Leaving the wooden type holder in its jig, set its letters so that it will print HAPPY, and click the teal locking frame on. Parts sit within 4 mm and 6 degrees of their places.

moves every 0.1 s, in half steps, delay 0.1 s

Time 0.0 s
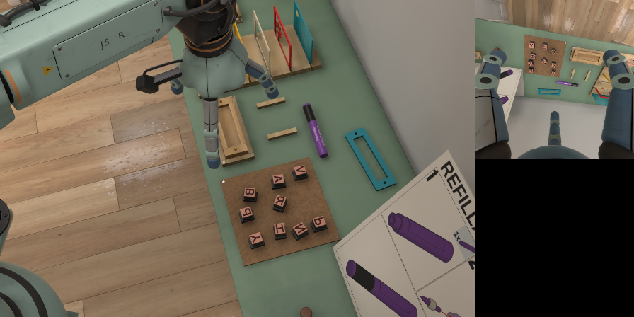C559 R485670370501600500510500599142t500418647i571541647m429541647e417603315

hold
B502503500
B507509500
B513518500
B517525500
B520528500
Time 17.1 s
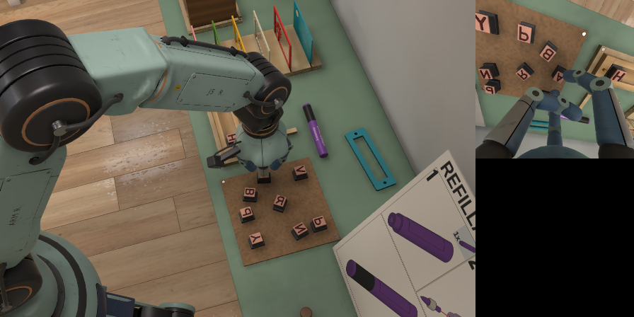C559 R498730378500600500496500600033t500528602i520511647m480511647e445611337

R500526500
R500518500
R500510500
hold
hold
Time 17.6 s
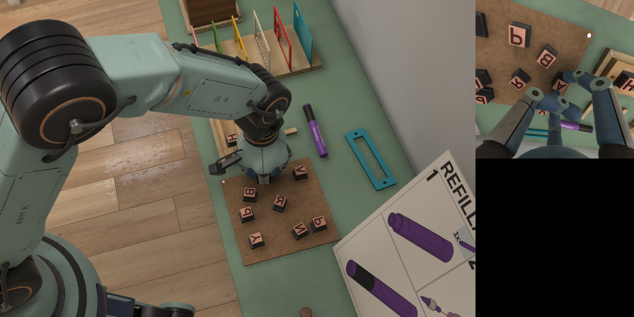C559 R498736378500600500497500600034t500529602i520511647m480511647e448613339

hold
Ri495497500m505497500
hold
hold
Ri497499499
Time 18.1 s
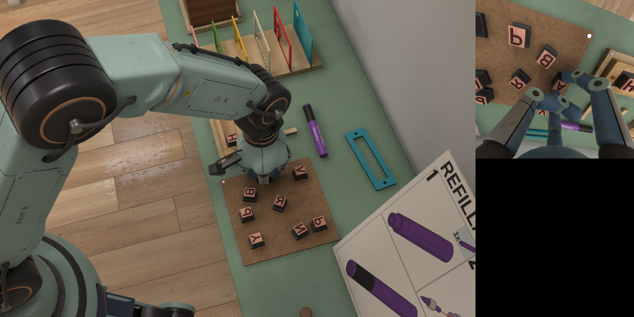C559 R498736378500600500497500600029t500529602i517510647m483510647e448613339

Ri496499498m504498498
Ri494499498m506498498
Ri493499497m508498497
Ri492499497m509499497
Ri491499497m510500496
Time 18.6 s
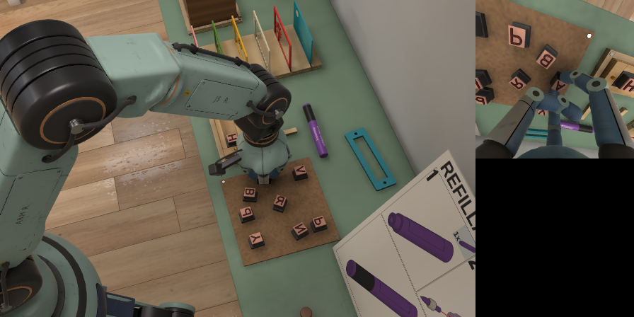C559 R498736378500600500497500600027t500528602i516509647m484508647e448613339

hold
hold
R500492500
R500480500
R498466504
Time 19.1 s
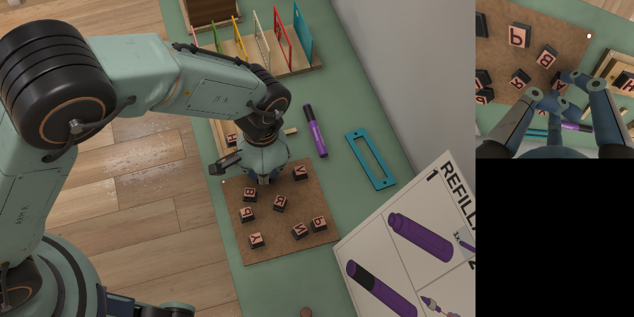C559 R498735378500600500497500600027t500529602i516509647m485509647e448613339

R493456509500498500500
R483456524500492500500
R472464543500488500500
R459480565500482502500
R452494579500478502500
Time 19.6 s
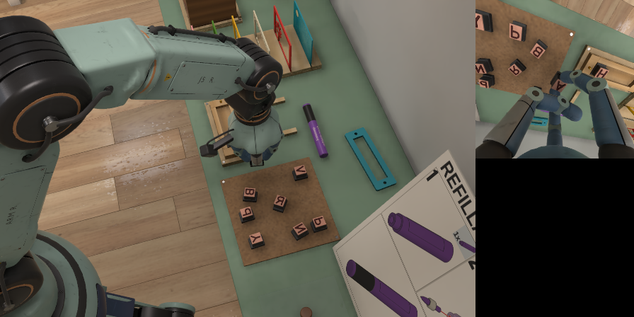C559 R494725384501600500492500600027t500529602i516509647m485509646e442609338

R452500577500480500500
R458502563500484500500
R470508543500488502500
R482516528502492502500
R494520513
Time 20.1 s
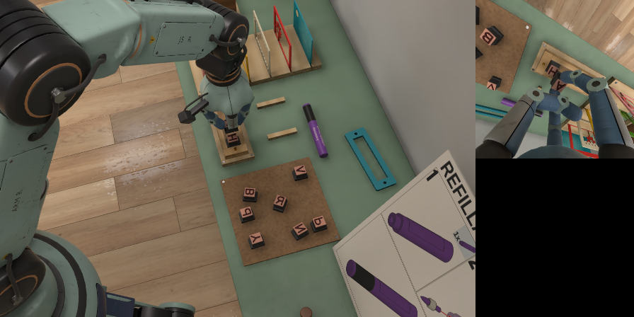C559 R482725402500600499475501597027t500529602i516509647m485509646e441611347

R498518502
R500512498
hold
R500500500
hold
